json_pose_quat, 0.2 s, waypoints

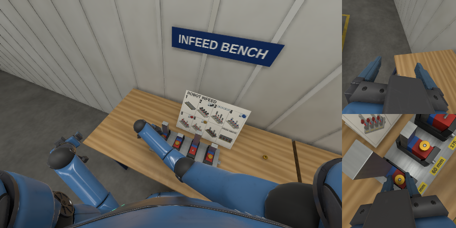R 500 49 83, 17 -46 -87, -94 -34 0, 35. L 393 508 264, 58 55 -60, 71 -70 5, 94. Base. Camera 105 -1 851, 61 -2 -80, -3 -100 0
{"right": {"position": [0.500, 0.049, 0.083], "rotation": [0.147, 0.792, -0.555, 0.208], "gripper": 0.035}, "left": {"position": [0.393, 0.508, 0.264], "rotation": [0.151, -0.820, -0.355, -0.422], "gripper": 0.094}, "base": [0.000, 0.000, 0.000]}

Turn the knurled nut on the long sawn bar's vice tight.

{"right": {"rotation": [0.096, 0.898, -0.358, 0.236]}, "left": {"position": [0.393, 0.507, 0.265]}}
